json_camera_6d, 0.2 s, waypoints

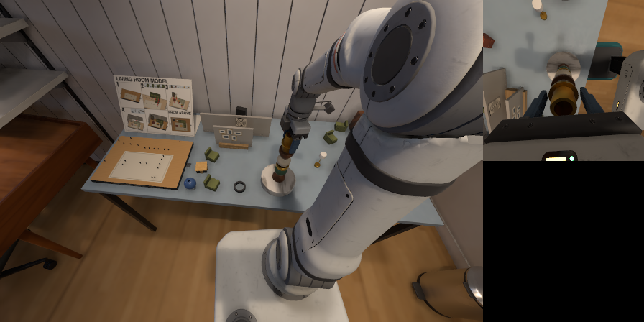R 171 -67 641, 0 60 80, 14 79 -59, 65. Base. Camera 752, 0 -60 -80
{"arm": {"position": [0.171, -0.067, 0.641], "rotation": [0.991, -0.108, 0.083, 0.137, 0.795, -0.591], "gripper": 0.065}, "base": [0.000, 0.000, 0.000]}

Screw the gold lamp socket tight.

{"arm": {"position": [0.171, -0.067, 0.641], "rotation": [0.981, -0.156, 0.119, 0.196, 0.787, -0.585], "gripper": 0.039}, "base": [0.000, 0.000, 0.000]}
